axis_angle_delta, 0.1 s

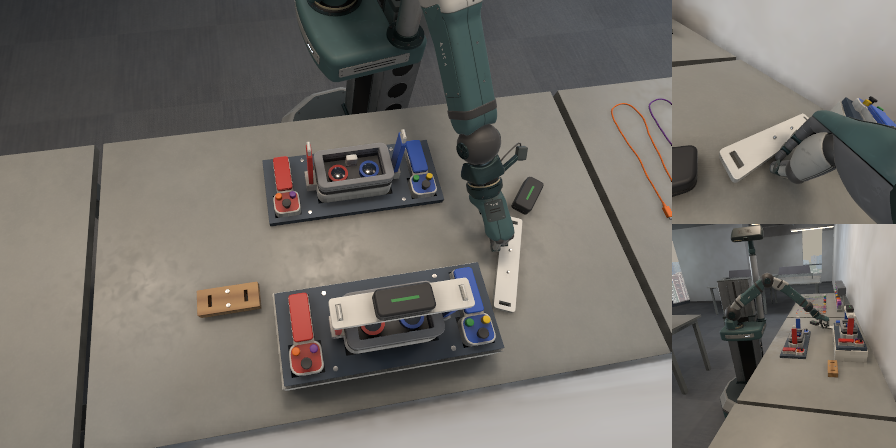R -84 678 15, -26 8 -96, 15 99 4, 0, tips 15 38 125, 16 56 125, 7 43 74. Base. Camera 365 863 826, -15 -36 -92, -95 32 3

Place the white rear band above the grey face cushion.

position: 0.1 -0.1 0.3; gripper: 0.0; thumb: 0.0 -0.1 0.0; index: -0.1 0.0 0.0; middle: 0.0 0.1 0.0
